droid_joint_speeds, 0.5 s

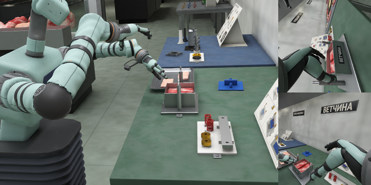R joints 91 71 -30 127 -122 66 -116, 476 -45 332, 11 74 -67, 90 21 38, 81, tips 13 -10 103, 18 89 104, 3 90 105. L joints 21 85 2 126 86 -43 -10, 537 288 107, 61 5 -79, -44 85 -29, 42, tips 13 -2 104, 13 -77 105, 5 -37 62. Torso joints 134. Base. Camera 664 -1268 558, -14 94 -31, 99 13 -6

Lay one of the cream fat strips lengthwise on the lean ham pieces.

[0.00, 0.00, 0.00, 0.00, 0.00, 0.00, 0.00, 0.00, 0.000, 0.000, 0.000, 0.000, 0.000, 0.000, 0.000, 0.000, 0.000, -0.55, 0.02, 0.49, 0.17, -0.45, -0.47, 0.88, 0.47, 0.000, 0.000, 0.000, 0.000, 0.000, 0.000, 0.000, 0.000, 0.000, 0.000, 0.000, 0.000, 0.000]
